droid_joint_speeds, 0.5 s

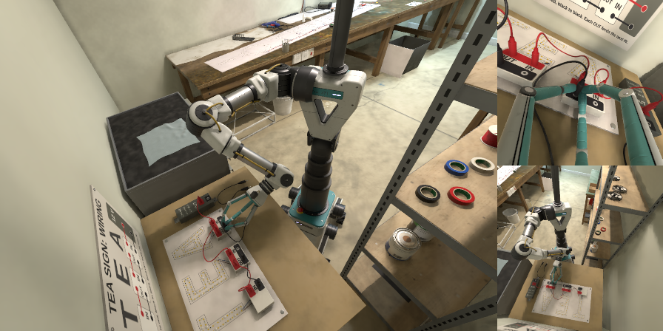R joints 99 22 -129 122 -152 106 54, 563 -201 44, 81 -44 -40, -50 -86 -7, 7, tips 0 -14 199, 7 5 197, -2 6 196. Torso joints 322. Base. Camera 860 178 835, -56 -42 -72, -50 86 -11

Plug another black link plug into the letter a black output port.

[0.09, 0.08, 0.06, 0.05, 0.11, -0.10, -0.08, 0.93, 0.000, -0.032, 0.009, 0.027, 0.023, 0.011, -0.022, 0.019, 0.009, 0.000, 0.000, 0.000, 0.000]
